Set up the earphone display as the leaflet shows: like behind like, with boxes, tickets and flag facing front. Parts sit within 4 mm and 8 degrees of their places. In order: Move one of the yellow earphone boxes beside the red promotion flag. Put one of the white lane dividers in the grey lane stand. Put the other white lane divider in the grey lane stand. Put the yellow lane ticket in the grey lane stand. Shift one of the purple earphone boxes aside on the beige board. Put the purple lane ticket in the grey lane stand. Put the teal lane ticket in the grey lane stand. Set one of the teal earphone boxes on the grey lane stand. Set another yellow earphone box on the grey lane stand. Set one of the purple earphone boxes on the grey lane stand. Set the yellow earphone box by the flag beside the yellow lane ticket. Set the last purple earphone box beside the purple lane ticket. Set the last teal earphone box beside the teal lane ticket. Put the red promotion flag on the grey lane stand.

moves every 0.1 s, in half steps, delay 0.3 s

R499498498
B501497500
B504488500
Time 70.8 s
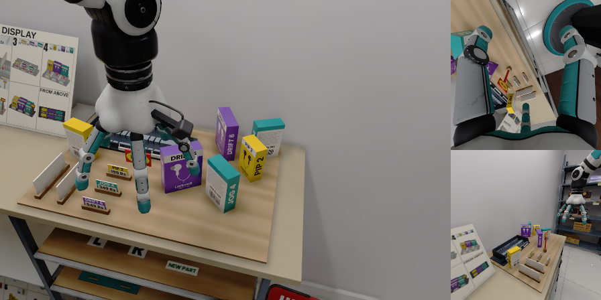C538 R470593351500600500400500503158t500410647i585472647m553573647r447573647l415472647e413470291

B509476500
B513465500
B517455500
B519447500
B521442499
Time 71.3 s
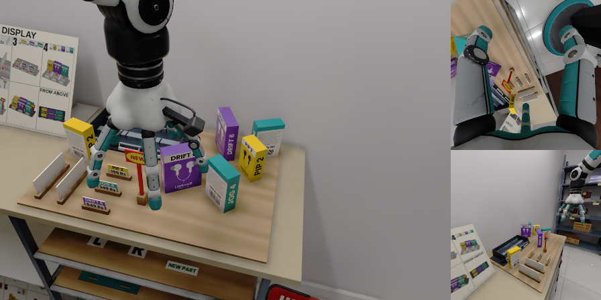C538 R478592354500600500400500503158t500410647i585472647m553573647r447573647l415472647e423470294

B522440499
B522439500
B521442500
B520447500
B517453500
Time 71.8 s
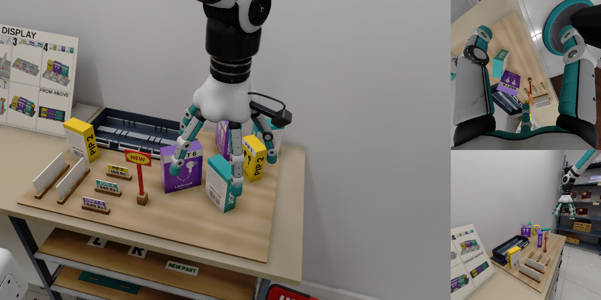C538 R510593364500600500400500503158t500410647i585472647m553573647r447573647l415472647e454470304

B514462500
B510473500
B505485500
hold
hold
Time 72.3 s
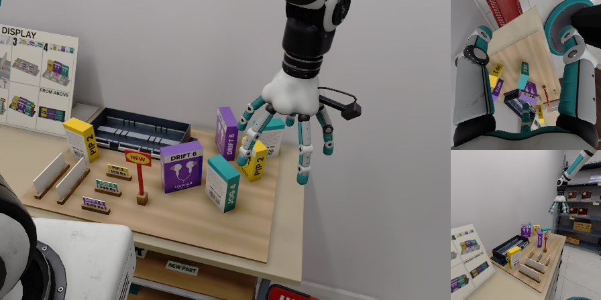C538 R534593372500600500400500503158t500410647i585472647m553573647r447573647l415472647e477470312

hold
hold
hold
hold
hold
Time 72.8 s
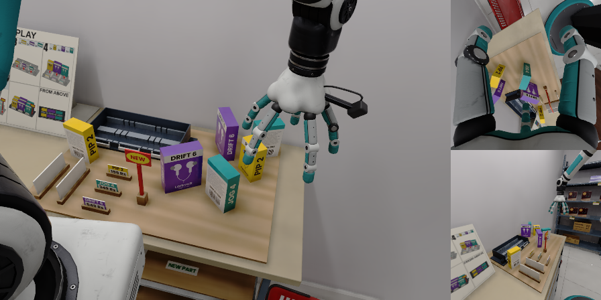C538 R534592372500600500400500503158t500410647i585472647m553573647r447573647l415472647e478470312

hold
Ri501500499l499500499
Ri508498496l492498496
Ri516495491l484495491
Ri520493489l480493489
Ri518494488l482494488
Ri513496490l487496490
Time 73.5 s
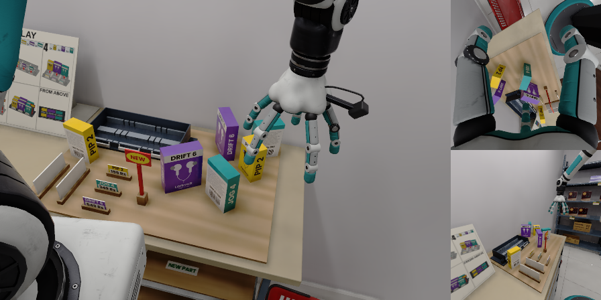C538 R535593372500600500400500503158t500410647i589471645m553573647r447573647l411471645e478470312

Ri505498495l495498495
Ri503499498l497499498
hold
R493492501500504500500t500503500i505499496m498498500r502498500l495499496
R478480507500510500500t500507500i504499496m496495500r504495500
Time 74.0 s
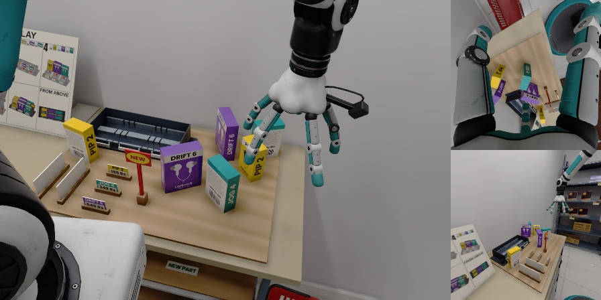C538 R535593372500600500400500503158t500410647i608465633m553573647r447573647l392465633e478470312

R452474520500520500500t500509500m495492500r505492500
R422480534500534500500t500510500m494492500r506492500
R398490542500546500500t500509500i502499498m494491500r506491500
R389498547500550500500t500507500m494491500r506491500
R388506548501552502500t500505500m494491500r506491500
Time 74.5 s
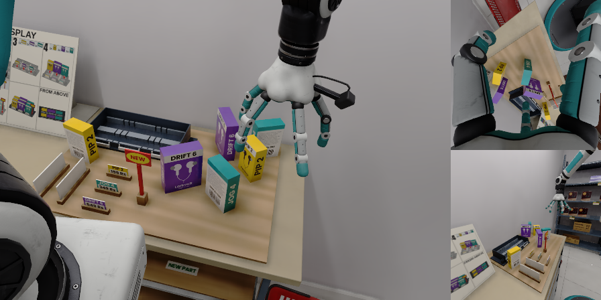C538 R525589377500600500402500519144t500420647i610464632m547565647r453565647l388464631e473468311

R389510550501552502500t500505500m494491500r506491500
R389514550501552502500t500506500m493491500r507491500
R389516550501552502500t500507500m493491500r507491500
R388518548501552502500t500508500m493491500r507491500
R388520548501552502500t500508500m493491500r507491500
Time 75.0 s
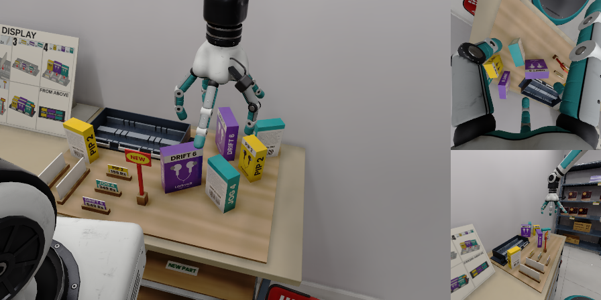C538 R495590390501600500422501562116t500430647i611464631m538552647r462552647l389464631e464468314

R389522550501550502500t500509500m493491500r507491500
R390522551501550502500t500509500m493491500r507491500
R390526548501552502500t500508500m493490500r507490500
R392528547501552502500t500509500m493490500r507490500
R393528549501550502500t500510500m497495500r503495500
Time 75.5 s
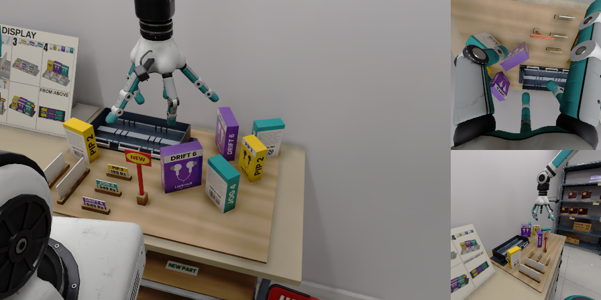C538 R465596404501600499459501591085t500443647i611464631m528539647r472539647l389464631e456471324

R393530549501550502500t500511500m497496500r503496500
R393534549501550502500t500511500
R393536549501550502500t500506500
R398540548502548503500t500506500
R404544543502546503500t500503499m498497499r502498499
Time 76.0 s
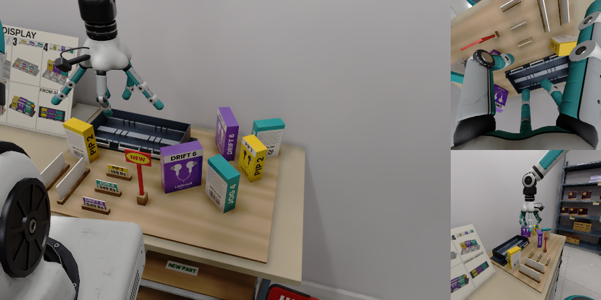C538 R435604417501600499506501600060t500458647i611464631m521529647r479529647l389464631e445480338

R420546535501538502500t500507498i499500500m496495498r504495498l501500500
R446546525501526502500t500502500i502499498m500500499r500500499l498499498
R473538514501516502500m501501500r499501500
R491522505
R500510500i502500498m501501501l498499498
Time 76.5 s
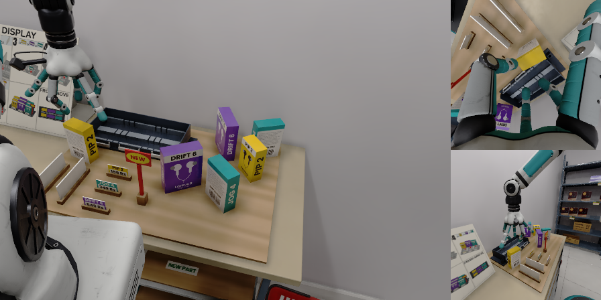C538 R411616428501600499542501591049t500466646i609464632m519526646r481526646l391465632e434493350

hold
hold
Ri502499498
hold
hold
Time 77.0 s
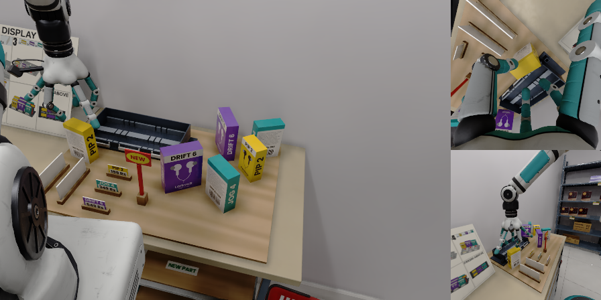C538 R410620429500600499544501590053t500465647i611464631m521528647r480528646l387463629e433495352

Ri501500499
R505496496
R505494496
Ri502499498
hold
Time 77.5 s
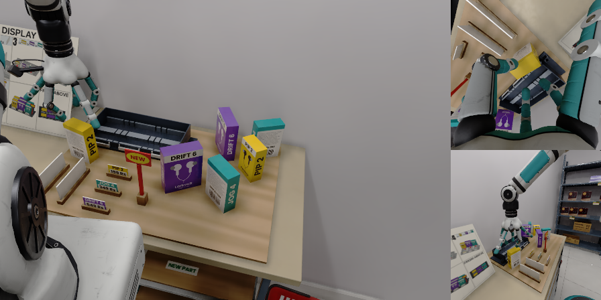C538 R410620429500600499544500590054t500465647i612464630m521528647r480528646l387463629e433495351

Ri502499498
R503502498
R505518496
R508536497
R507546499
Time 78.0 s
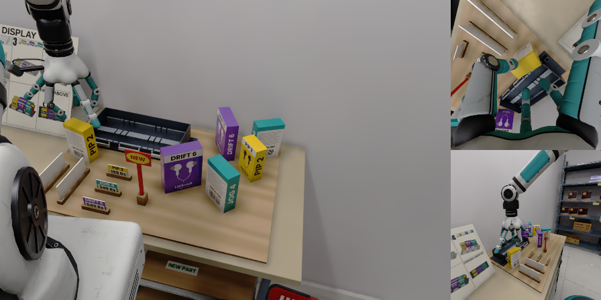C538 R410620429500600499544500590054t500465647i613463629m521528647r480528646l387463629e433495351

R504548499t500502500m499498500
R503536498t500506500m497496500r502497501
R503520498m497496500
Rt500506500m497496500r503496500
Rt500506500m497495500r504495500
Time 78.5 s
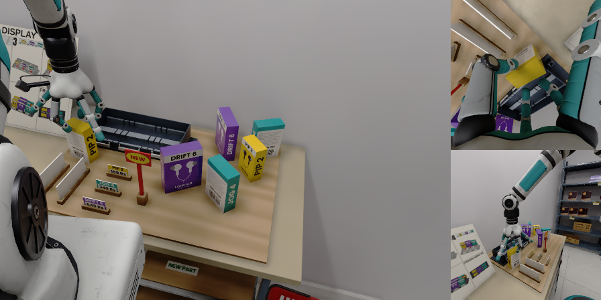C538 R411631429500600499544501590051t500467647i613463629m520527647r480528646l387463629e433501356

Rt500506500m497496500r503495500
Rt500501500m498498500r503495500
Rt500506498m497496498r503496498
Rt500519490i497501503m490486492r509487492l502501502
Rt500531481i494502505m484478485r515479485l505502505
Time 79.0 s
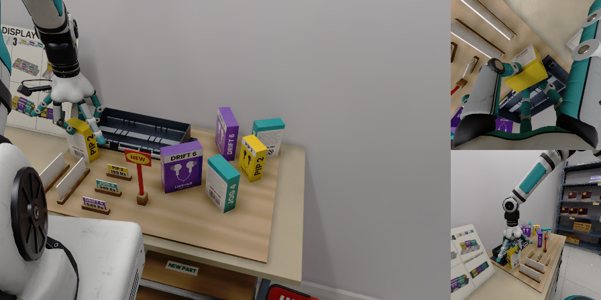C538 R411632429500600499544500590039t500473648i613463629m516523648r484523648l387463629e432501356

Rt500534476i493503507m483474482r516475482l507502506
R500496497i494502505m486475483r514476484l507502506
R500478497t500532478i494502505m489474484r511475485l506502505
R505458496i494502505m490474484l506502505
R517442486500492500500i494502504
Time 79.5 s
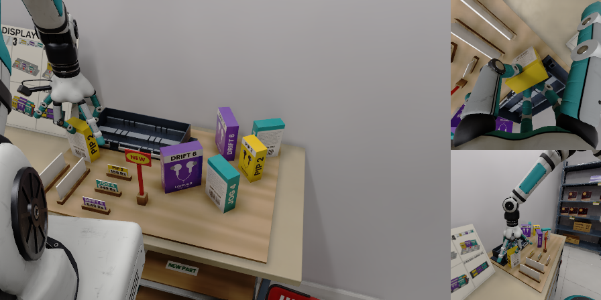C538 R411632429500600499544500590031t500477646i607466635m511521645r489521645l393465635e432501356

R533434474500482500500
R552422459500468500500m490474484r509475485l502501501
R569416445500458500500i496501503m491473484
R580414437500452500500i494502503
R586418432500450500500i496501503r508474485l504501502
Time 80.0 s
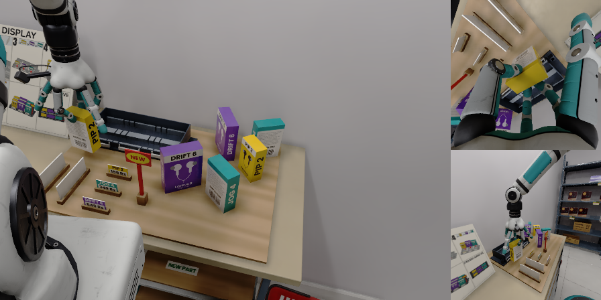C538 R418617424500600500532500595030t500477646i599468640m511520645r489520645l400467640e437489347

R588422431499448498500i499500500m492473484l505502503
R591426431499446498500i499500500l506502503
R594430428499444498500i503499498r507475485l505501503
R596438424499444498500l504501502
R599450422499442498500m493473484r506475486l504501502
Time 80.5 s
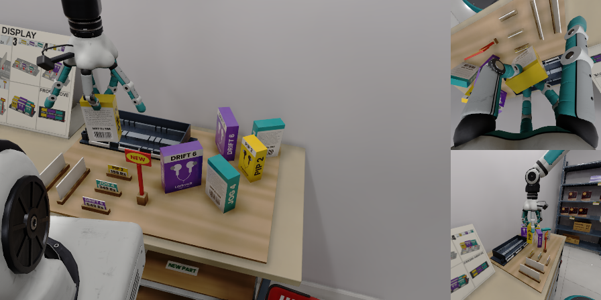C538 R440596407500600501485499599030t500477646i594469644m512520645r489520645l405469642e448471325

R602466419499440498500
R595500427499444498500
R581536438499452498500
R555578457497466500500m494473485r505475486l501500500
R530610476499482498500
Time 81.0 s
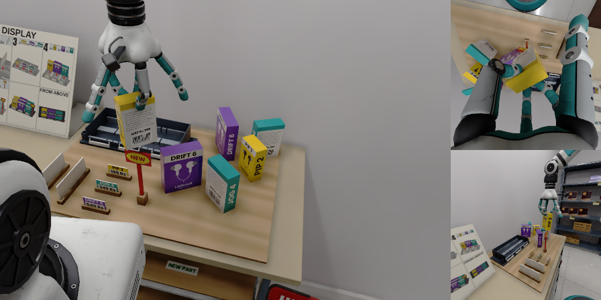C538 R465586387500600501437499578030t500477646i598468641m512519645r489520645l410471645e455464304

R514628492499492498500
R506628498
R502614499t500532478m495473485r504475487
R500596497
R500568497
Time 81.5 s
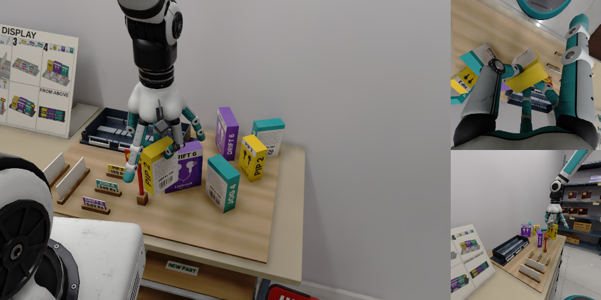C538 R473614381499600500424500566030t500477646i598468641m512519645r488519645l411471645e461470321

R500546497m496473485r503475487
R500524497
R500512497
Rm497473485r502475487
R502500499
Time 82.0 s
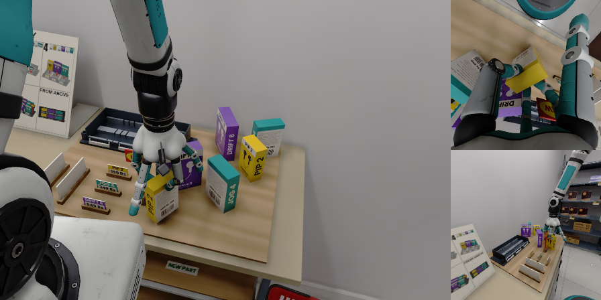C538 R473632381500600500425500566030t500477646i598468641m512519645r488519645l411471645e463478335

hold
hold
Rm498473486r501475488
hold
hold
R500500497t500532477m499473486
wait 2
Rm500473486r500475488
hold
Rt500519489m496486493r504488494
Rt500502500i501500500m500498500r500499500
Rt500499500m500501500r499500500
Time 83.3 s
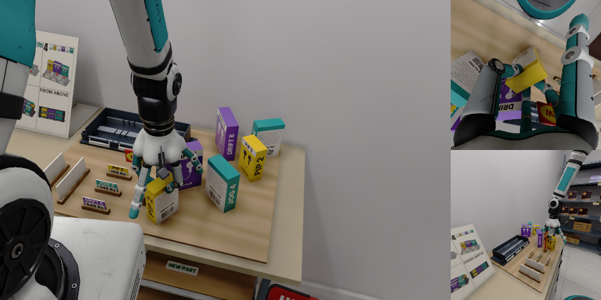C538 R473632381500600500425500566030t500476646i598468641m512519645r488519645l411471645e464479336

Rm501500500r499500500
Rt500500499m501500500r499500500
Rt500500499i499500501m502500500r499500500
Rt500498499m503502499r497502499
Ri499500501m504502499
Rr497502500
Rt500499500i503499498m502502501r499501501l496499498
